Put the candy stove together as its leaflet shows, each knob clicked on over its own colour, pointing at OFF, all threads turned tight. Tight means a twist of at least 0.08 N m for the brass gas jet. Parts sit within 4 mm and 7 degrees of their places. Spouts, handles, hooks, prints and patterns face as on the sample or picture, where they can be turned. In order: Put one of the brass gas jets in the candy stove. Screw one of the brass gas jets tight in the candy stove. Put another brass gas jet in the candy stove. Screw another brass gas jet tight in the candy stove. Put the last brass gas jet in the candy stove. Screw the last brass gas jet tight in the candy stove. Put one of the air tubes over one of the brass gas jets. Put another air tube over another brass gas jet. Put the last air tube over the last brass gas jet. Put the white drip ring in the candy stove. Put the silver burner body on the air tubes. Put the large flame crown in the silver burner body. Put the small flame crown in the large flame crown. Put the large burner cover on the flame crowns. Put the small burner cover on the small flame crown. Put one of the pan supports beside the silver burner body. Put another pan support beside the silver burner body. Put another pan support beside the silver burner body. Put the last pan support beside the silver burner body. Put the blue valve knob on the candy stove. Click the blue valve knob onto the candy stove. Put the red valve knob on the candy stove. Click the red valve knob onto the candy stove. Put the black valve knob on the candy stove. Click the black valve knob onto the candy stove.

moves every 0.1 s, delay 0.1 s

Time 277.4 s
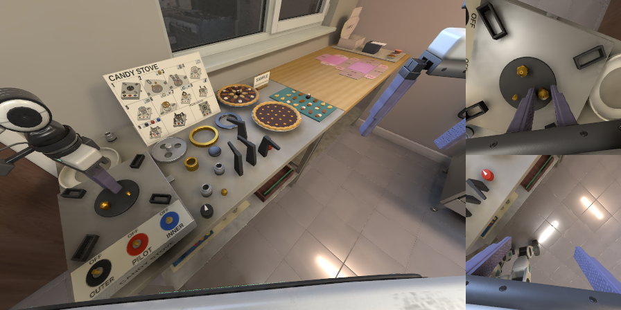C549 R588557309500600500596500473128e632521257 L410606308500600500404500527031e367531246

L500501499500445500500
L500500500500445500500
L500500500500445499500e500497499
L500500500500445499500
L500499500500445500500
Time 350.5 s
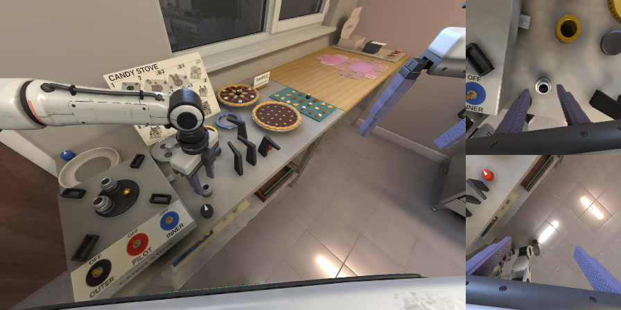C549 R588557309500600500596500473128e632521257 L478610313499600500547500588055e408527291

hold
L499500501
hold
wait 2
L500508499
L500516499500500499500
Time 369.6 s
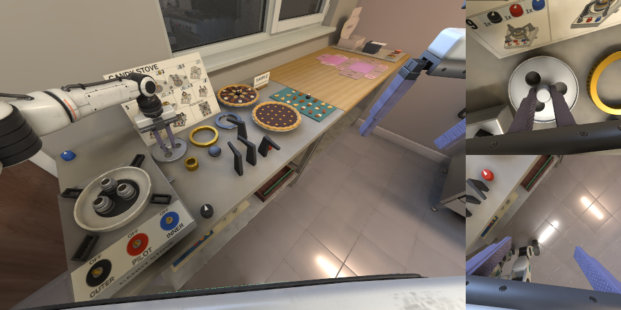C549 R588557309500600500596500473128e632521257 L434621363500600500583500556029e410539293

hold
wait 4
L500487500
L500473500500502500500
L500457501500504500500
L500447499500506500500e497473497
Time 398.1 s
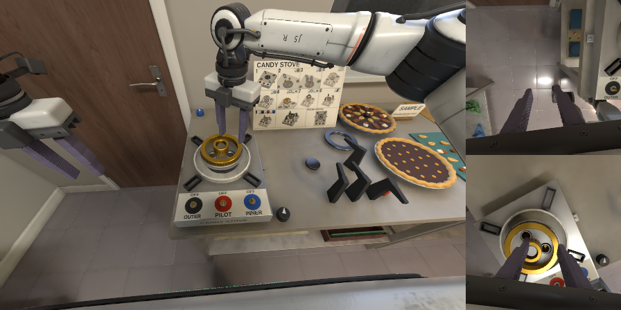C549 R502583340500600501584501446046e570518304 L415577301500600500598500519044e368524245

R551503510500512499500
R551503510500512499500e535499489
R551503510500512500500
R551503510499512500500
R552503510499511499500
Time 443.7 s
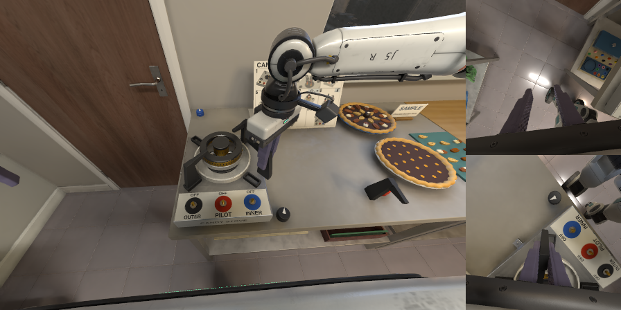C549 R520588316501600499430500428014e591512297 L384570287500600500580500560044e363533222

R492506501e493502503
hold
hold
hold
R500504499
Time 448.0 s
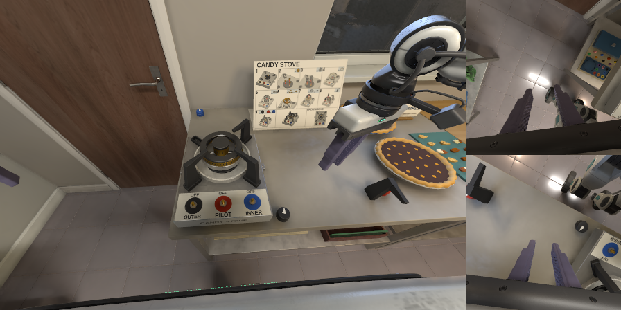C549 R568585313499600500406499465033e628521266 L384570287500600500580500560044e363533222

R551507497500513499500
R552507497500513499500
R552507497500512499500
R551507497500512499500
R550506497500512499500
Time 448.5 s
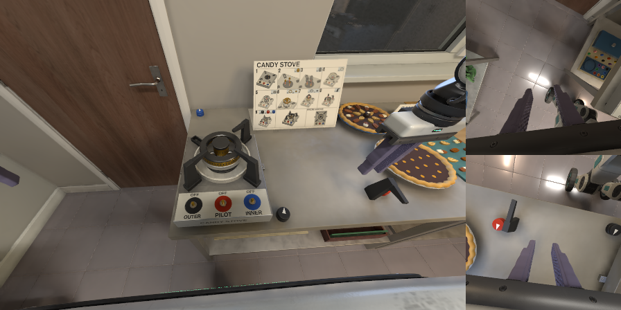C549 R597589311499600500401499489033e636531248 L384570287500600500580500560044e363533222

R546507497500512499500
R533511498500510499500
R518514499500506499500
R507509500500503499500
R501503500
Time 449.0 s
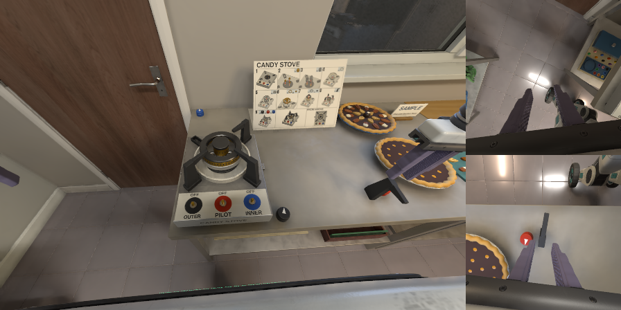C549 R617594310500600500400500508033e638536238 L384570287500600500580500560044e363533222

R499500500500500500500
hold
R500502500
R500509499
R500518498
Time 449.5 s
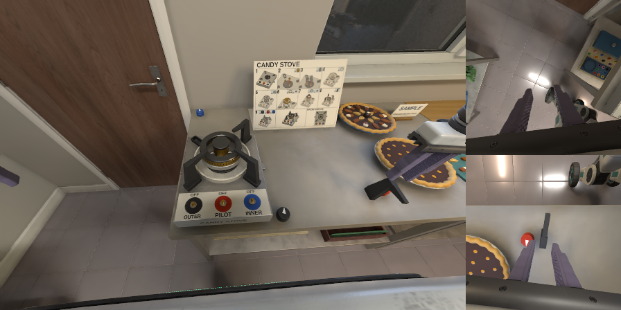C549 R617595310500600500400500509033e638536238 L384570287500600500580500560044e363533222

R500522499
R500524500
R499524500
R500523500
R500520500
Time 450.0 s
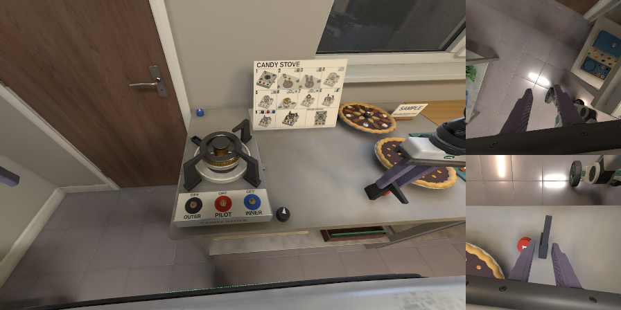C549 R617607309500600500400500509033e638537237 L384570287500600500580500560044e363533222

R500515500
R500508500
hold
hold
R500500500500500500466
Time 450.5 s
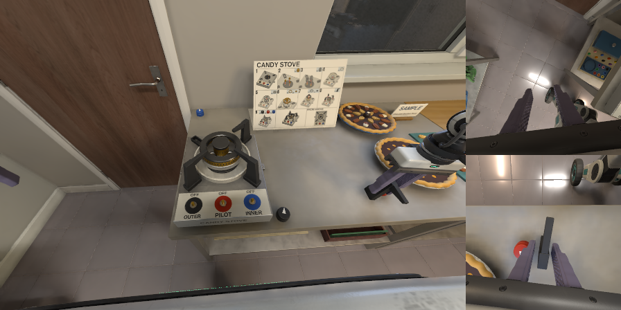C549 R617613309500600500400500509033e638537237 L384570287500600500580500560044e363533222

hold
hold
hold
hold
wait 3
R500489500
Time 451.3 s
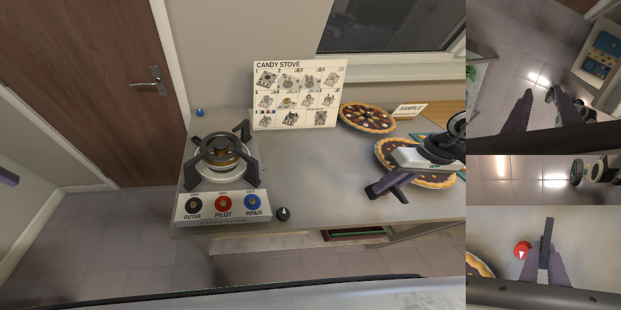C549 R617613309500600500400500509014e638537237 L384570287500600500580500560044e363533222

R500477500
R499463501
R499453500
R500448500
R500448500
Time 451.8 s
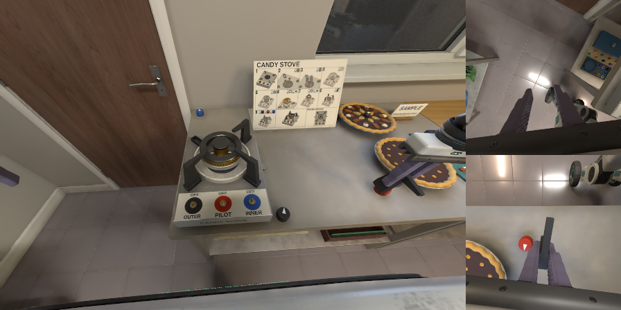C549 R617599309500600500400500509014e638537237 L384570287500600500580500560044e363533222

R500449500
R500451500
R499458500
R499467500
R500471501
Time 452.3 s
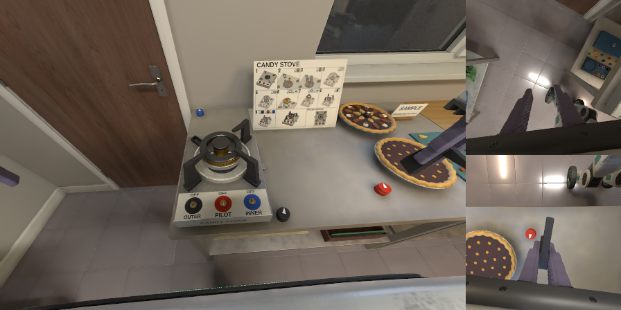C549 R617573309500600500400500509014e637533242 L384570287500600500580500560044e363533222

R500476501e498487505 Le500500501
R499482500e498484500
R500483500e499485497
R501486500e499488498
R500493500
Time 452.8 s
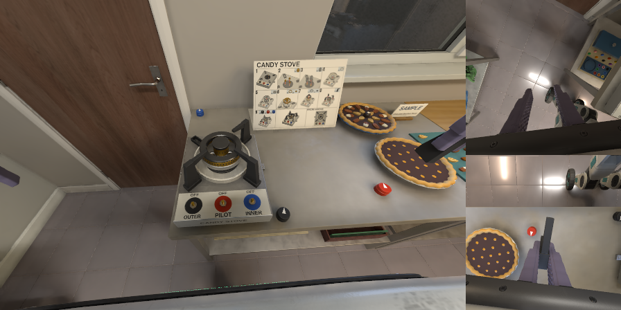C549 R617562309500600500400500509014e636527244 L384570287500600500580500560044e363533222

hold
R500498500
R500498500
B500500502
B500500510
B500500521
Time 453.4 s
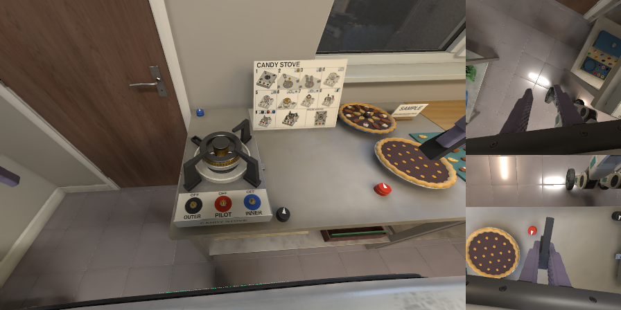C549 R617561309500600500400500509014e636526244 L384570287500600500580500560044e363533222

B500500532
R499498500 L499500499 B500500542
R499498501 B500500551
L499500499 B500500559
R499499500500499500500 B500500566
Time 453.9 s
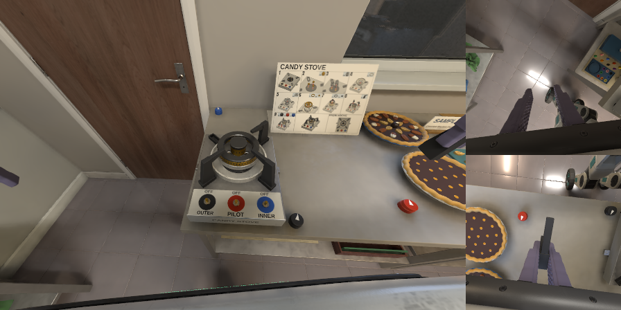C549 R617561309500600500400500509014e636525244 L384570287500600500580500560044e363533222

R499499500 B500500571
B500500575
B500500577
B500500578
B500500577
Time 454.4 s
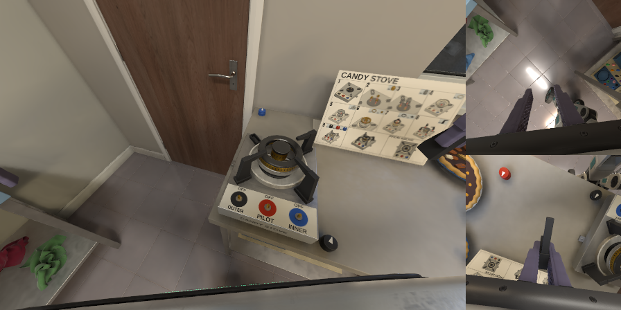C549 R617561309500600499400500508014e636525245 L383570287500600500580500560044e363533222

L500500499 B500500574
B500500570
B500500565
B500500558
B500500549
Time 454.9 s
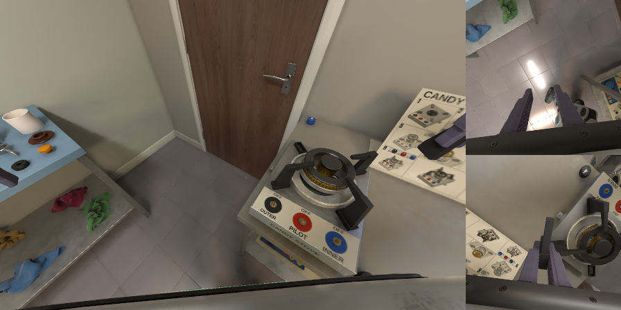C549 R617561309500600499400500508014e636525245 L384570287500600500580500560044e363533221

R500498499 L500500500 B500500540
B500500530
L500500501 B500500520
R501499499 B500500509
L501500501
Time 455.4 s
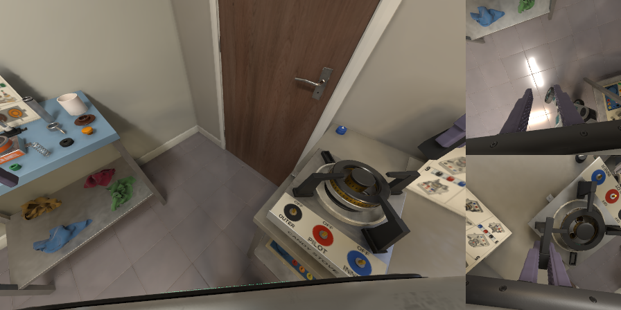C549 R617561309500600500400500508014e636525244 L384570287500600500580500560044e363533222

hold
hold
R500498500500501500500
hold
hold
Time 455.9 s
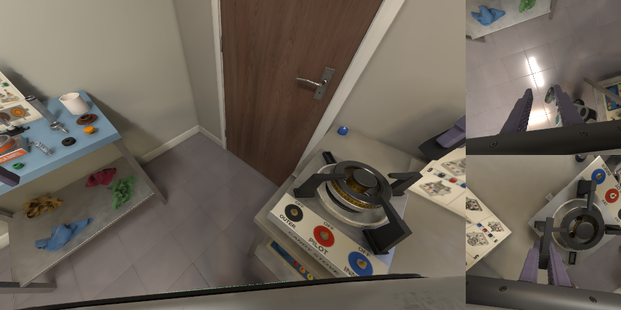C549 R617561309500600500400500508014e636526244 L384570287500600500580500560044e363533222

R494494504
R488491510500499500500
R478503518500498500500
R470519524500497500500
R467528527500497500500
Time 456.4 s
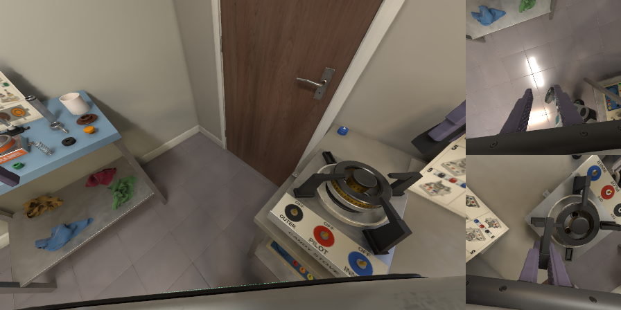C549 R612560314500600500400500507014e635521248 L384570288500600500580500560044e363533222

R465528528501497500500
R465528528501497500500
R466528528501498500500e484488528
R469531526501498501500e483491528
R473532522501497501500
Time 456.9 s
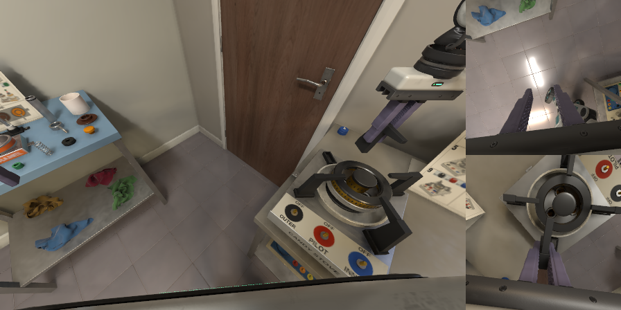C549 R594576329501600499400501502014e628514262 L384570287500600500580500560044e363533222

R484529514
R493522506501499500500e499512508
R498511501
R500502500
hold
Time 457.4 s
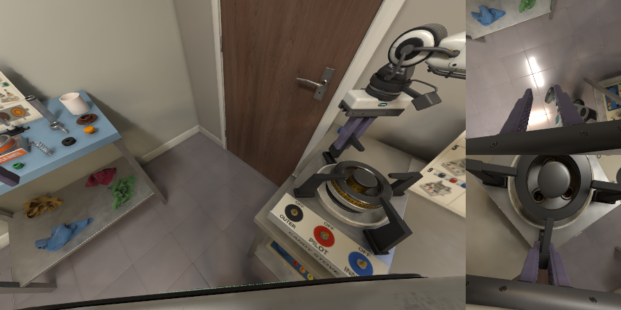C549 R586590335500600500400500499014e624517271 L384570287500600500580500560044e363533222

R500498500
R500500500
R500504500
R499509499
R499510499499499500500
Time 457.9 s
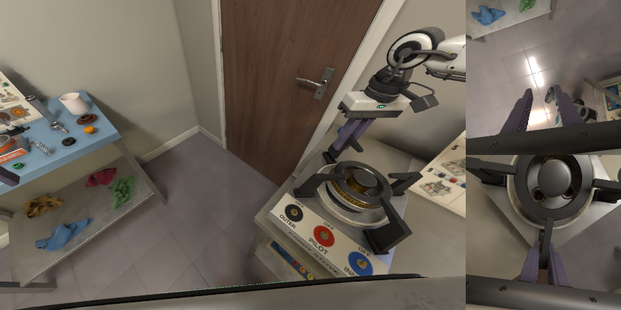C549 R586591335500600500400500499014e624517271 L384570287500600500580500560044e363533222

R500509500
R500507501
R500507500
R500506499
R500505499
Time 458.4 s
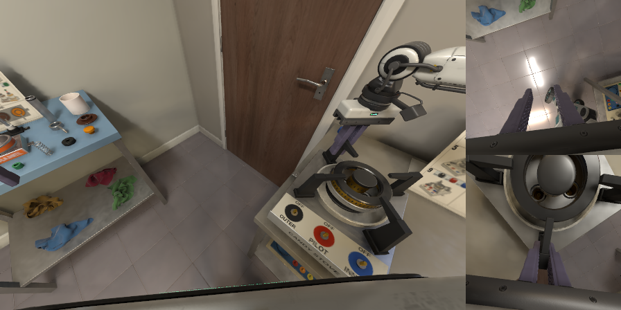C549 R586597335500600499400500498014e624519272 L384570287500600500580500560044e363533222

R500503500
hold
hold
R500499500
hold
hold
hold
R500500500500500500515
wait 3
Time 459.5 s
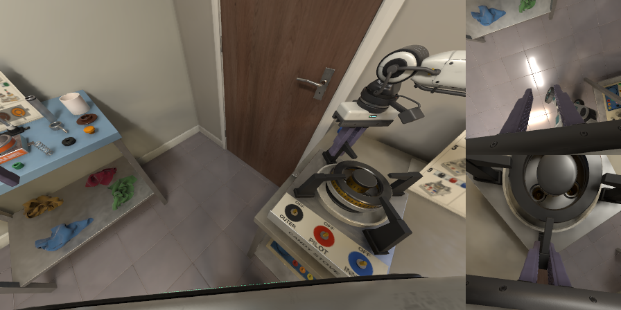C549 R586598335500600499400500498014e624519272 L384570288500600500580500560044e363533222

hold
hold
hold
hold
R500490500
R500478500
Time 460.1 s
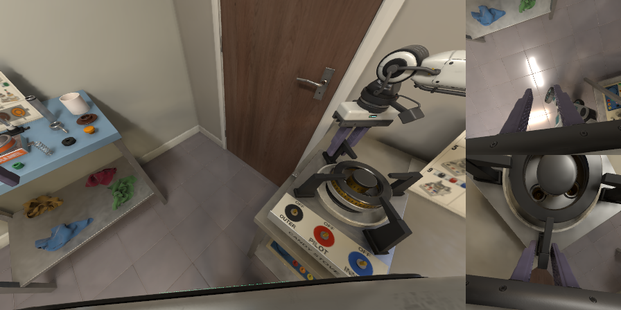C549 R586597335500600499400500498029e624519272 L384570288500600500580500560044e363533222

R500465500501501500500
R502458502502502499527
R510465513504505497500
R519479525507509495500
R526500533508511495500
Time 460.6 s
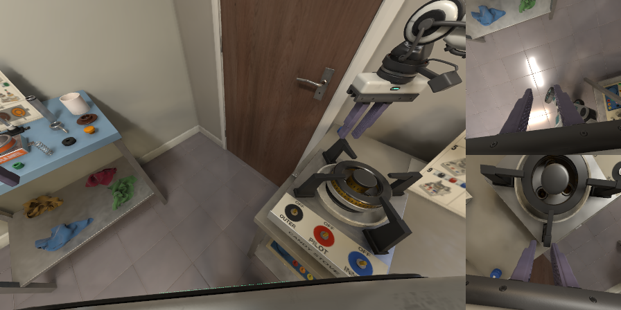C549 R589580339503600504400503504037e624515270 L384570288500600500580500560044e363533222

R530516536509511495500e496502507
R531524537510511495500e496504508
R530524538511511495500
R530523538511511495500
R531524538511511496500
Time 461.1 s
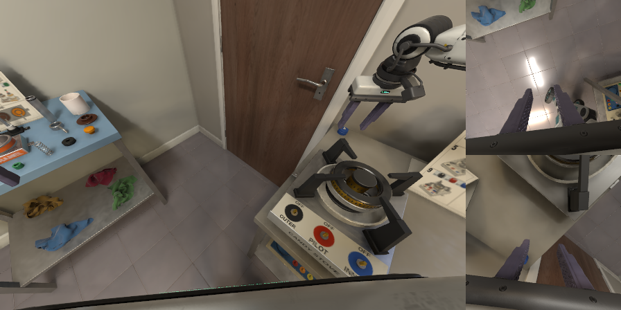C549 R605588359514597520404509526056e621516275 L384570288500600500580500560044e363533222

R531524538512510497500
R531523538512510497500
R530523538512510497500
R530523538512510497500
R529522537512510497500
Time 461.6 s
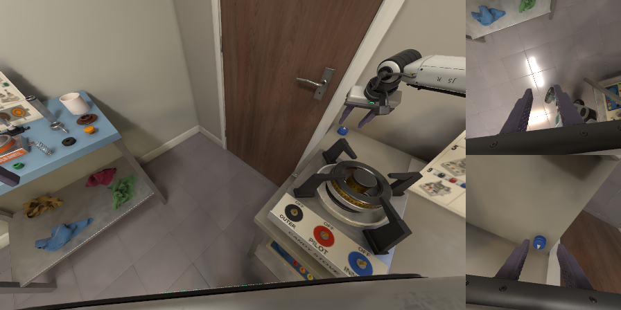C549 R621601379525590535412507546056e616523282 L384570288500600500580500560044e363533222

R527522534512509498500
R519521524510506499500
R510518512507504499500
R503511505504502499500
hold
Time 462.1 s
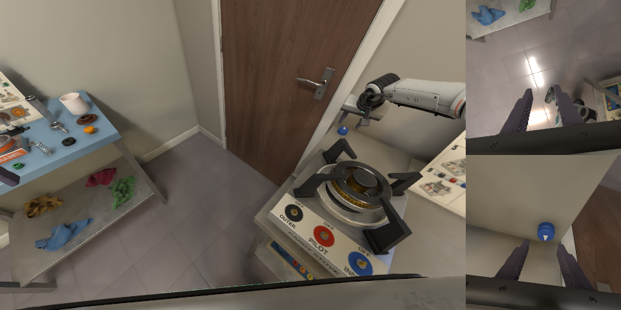C549 R632612392532583545418500558056e610533290 L384570287500600500580500560044e363533222

hold
hold
R500507500500498500500
R499514501500495500500
R500518501
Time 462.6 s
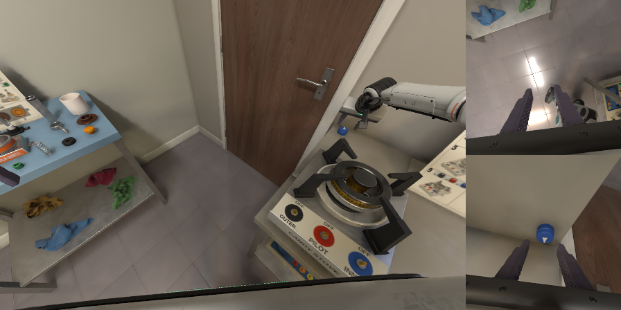C549 R632614392532583546417500556056e610534290 L384570288500600500580500560044e363533222

R500518501
R499515500
R500511500
R501505500
R500502500500499500500
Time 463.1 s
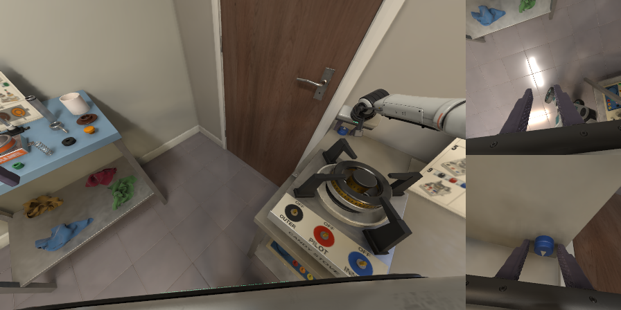C549 R632622392531583547416500554056e609539291 L384570288500600500580500560044e363533222

hold
R499500500500500500460
R500500500500500500460
R500500500500500500460
hold
R500500500500500500460
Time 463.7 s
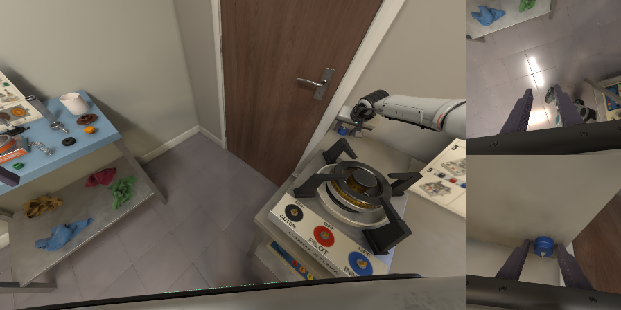C549 R632622392530583547416500554046e609539291 L384570288500600500580500560044e363533222

R500500500500500500490
R500500500500500500490
R500500500500500500490
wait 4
R500488499e503490499
R499475497
R495464487e519478483
R490458477e527478473
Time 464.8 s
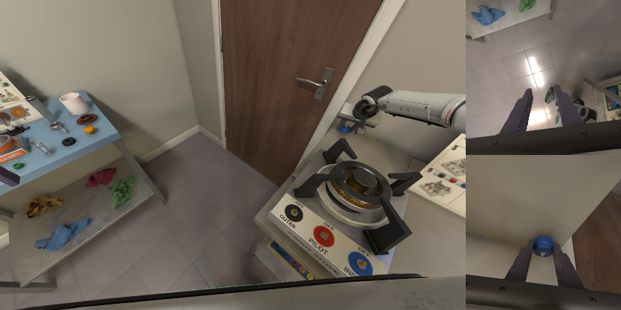C549 R631617392530583547416500554039e610535289 L384570288500600500580500560044e363533222

R488455471e527477469
R487457468e523479470
R486459468
R487463469
R490477476
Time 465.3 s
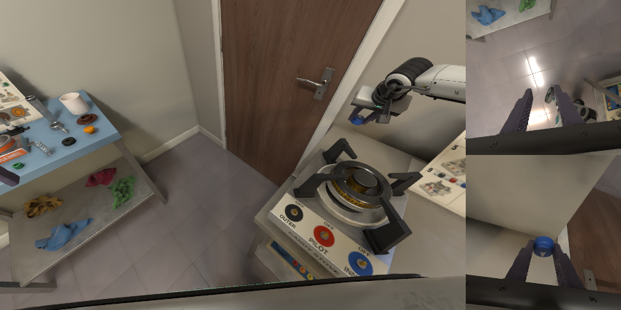C549 R624591375530582548416500554039e626523270 L384570288500600500580500560044e363533222

R494493485
R497500493
hold
hold
R500500500
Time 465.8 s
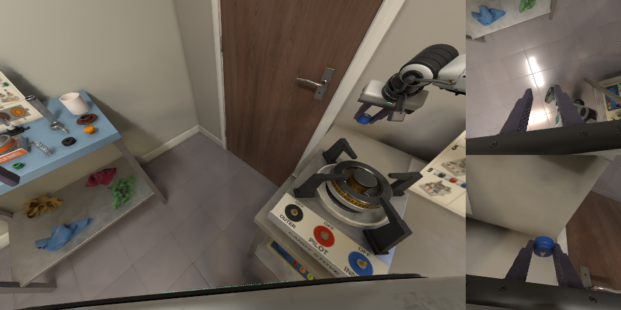C549 R622588369530583547416500554039e627523267 L384570288500600500580500560044e363533222

B500500499
B498500493
B493500482
B488500468
R502500498 L501499500 B484501456
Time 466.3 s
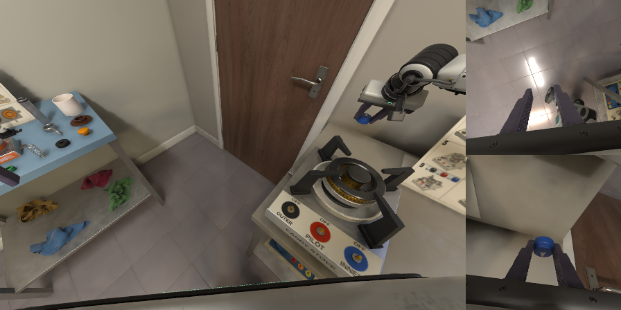C549 R622588369530583547416501554039e627522269 L384570287500600500580500560044e363533221

B481501446
B478501437
R501499499 L501500500 B476501431
B474502427
B473502426
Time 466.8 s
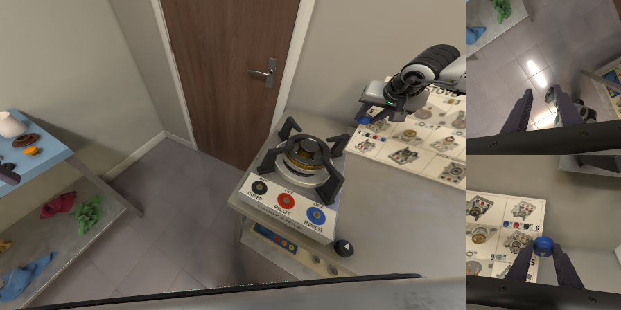C549 R622588369530583547416500554039e626523272 L384570288500600500580500560044e363533220

B474502427
R499499500500501500500 B476502430
B478502436
B480501444
B484500454
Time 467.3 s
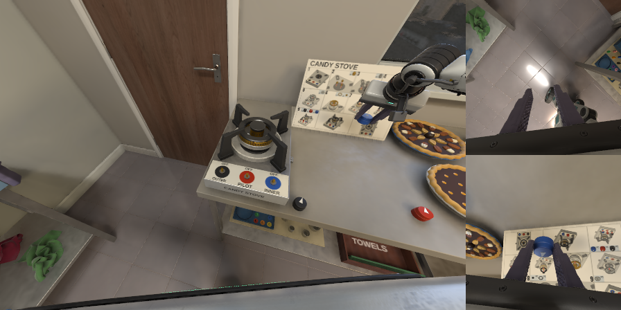C549 R622588369530583547416500554039e626523271 L384570288500600500580500560044e363533221

R499500501 L499500500 B488500466
L499500500 B493500479
hold
R498500501 L499501499
hold
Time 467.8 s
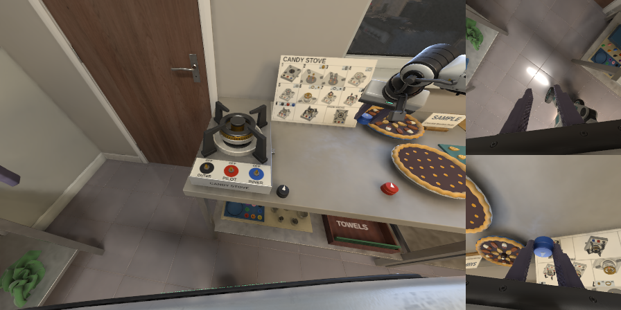C549 R622588369530583547416500554039e627523268 L384570287500600500580500560044e363533222

hold
R501500500500499500500
hold
hold
hold
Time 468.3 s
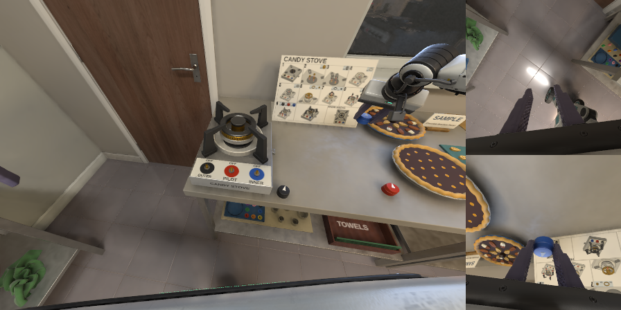C549 R622588369530583547416500554039e627523268 L384570287500600500580500560044e363533222

R495491498500499500500
R488483495500498500500
R474486488499497500500
R461495482499495500500
R454499479500495500500
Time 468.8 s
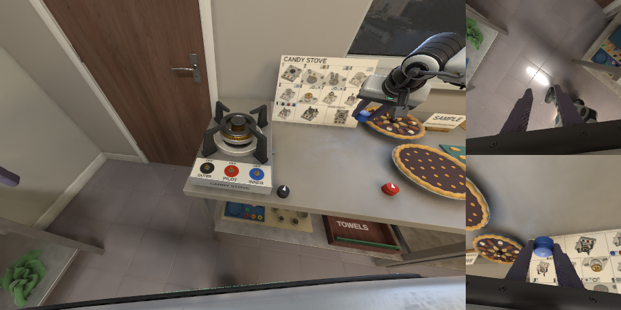C549 R613583366528583548414500550039e628522266 L384570287500600500580500560044e363533222

R453500478499495501500e498495501
R453501478499495501500e496492504
R453501479499495500500
R453501479499495500500
R453500479499495501500
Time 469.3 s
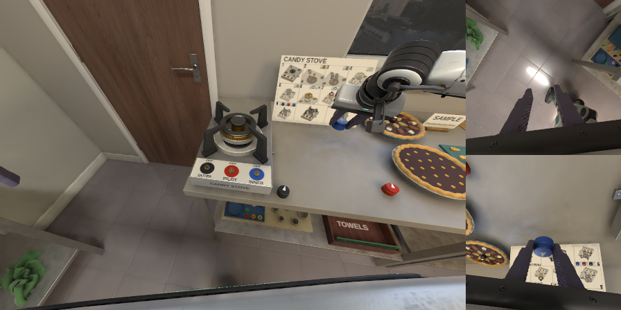C549 R588583354524583550409501542039e626519268 L384570287500600500580500560044e363533222

R453500478500495501500e488489513
R452500478500495500500
R452500479499495500500
R453501479499494501500
R453500479500494501500e476488520
